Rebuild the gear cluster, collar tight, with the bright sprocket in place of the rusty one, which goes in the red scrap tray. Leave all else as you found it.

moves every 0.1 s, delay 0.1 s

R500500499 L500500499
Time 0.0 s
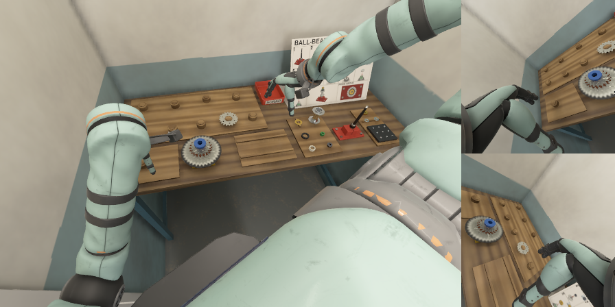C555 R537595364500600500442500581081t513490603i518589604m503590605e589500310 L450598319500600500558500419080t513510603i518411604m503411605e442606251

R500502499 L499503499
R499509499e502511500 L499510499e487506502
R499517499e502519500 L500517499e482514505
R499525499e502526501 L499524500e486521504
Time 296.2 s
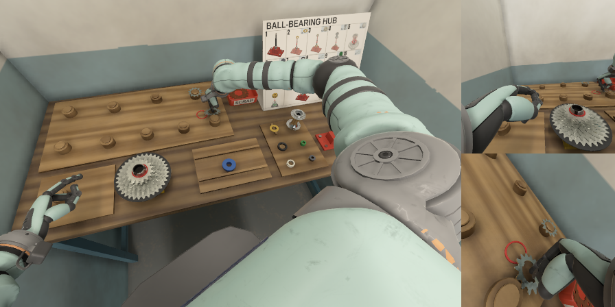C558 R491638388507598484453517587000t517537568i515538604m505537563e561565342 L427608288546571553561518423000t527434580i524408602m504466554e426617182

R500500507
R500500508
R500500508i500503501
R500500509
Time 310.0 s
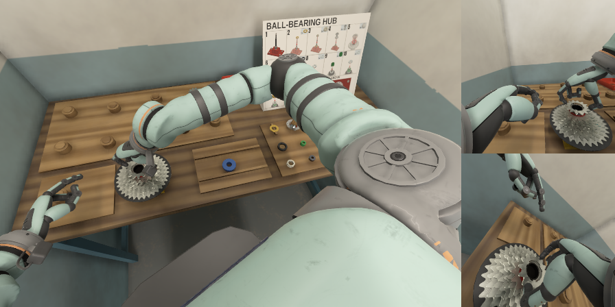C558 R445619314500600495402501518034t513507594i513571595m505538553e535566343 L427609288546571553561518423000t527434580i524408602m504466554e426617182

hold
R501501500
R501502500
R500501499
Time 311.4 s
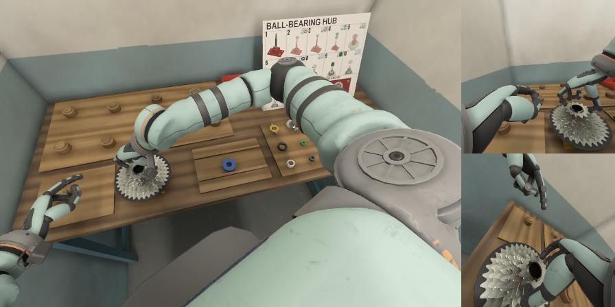C558 R445620314500600495402500519034t513507594i513571595m505538553e535568342 L427609288546571553561518423000t527434580i524408602m504466554e426617182

R500502500
hold
R501500499
hold
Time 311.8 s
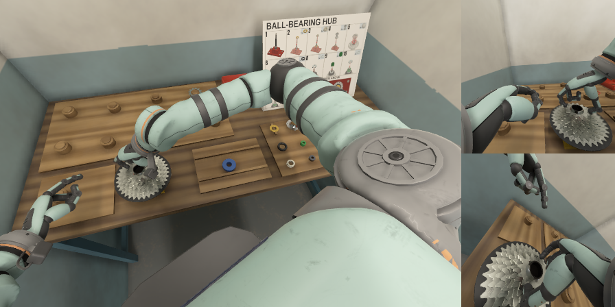C558 R445621314500600495402500519034t513507594i513571595m505538553e535568342 L427609288546571553561518423000t527434580i524408602m504466554e426617182

hold
Rt500506499i500494500
Rt500502500i500498500
Rt500499501i500500501
Rt500498502i500501502
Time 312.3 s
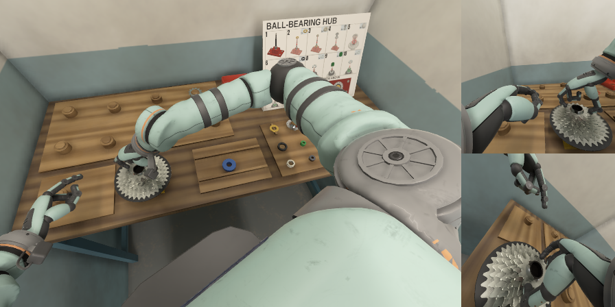C558 R445621314500600495402500519035t513507594i513571595m505538553e535568342 L427609288546571553561518423000t527434580i524408602m504466554e426617182

R501498500i500502502
R501488500m500499503
R501479501500501500500t500499500i500502500m500500505
R503482505500510500500m500500505
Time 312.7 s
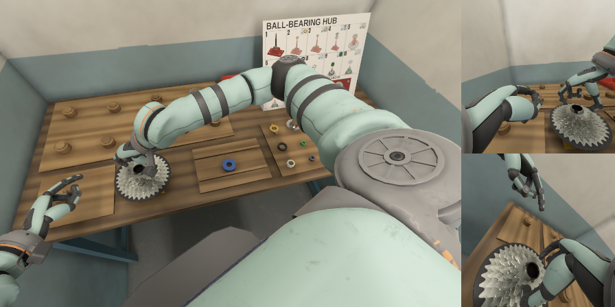C558 R445617314499600495402500519037t513505596i513573597m505537554e535567343 L427609288546571553561518423000t527434580i524408602m504466554e426617182

R506491509501519499500m500500505
R507497512501523499500i500501500m500499504
R508500514501524500500m500499504
R508500514501525500500
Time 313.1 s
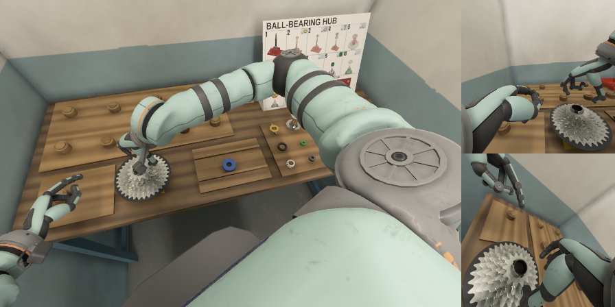C558 R448614320499600496413501550038t513505596i513574597m505536561e535564343 L427609288546571553561518423000t527434580i524408602m504466554e426617182

R508500513501525499500
R507500513501525499500
R507500514502525499500
R508500514502525499500
